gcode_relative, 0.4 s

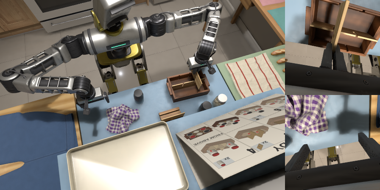R 327 -188 981, 0 0 -100, 0 -100 0, 110. L 296 363 961, 0 0 -100, -4 -100 0, 5. Base. Camera 713 -22 1849, -38 7 -92, 28 96 -4

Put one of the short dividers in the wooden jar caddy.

T2 G91 G1 X1.1 Y0.1 Z-5.4 A0.0 B0.0 C-0.3 S0.4
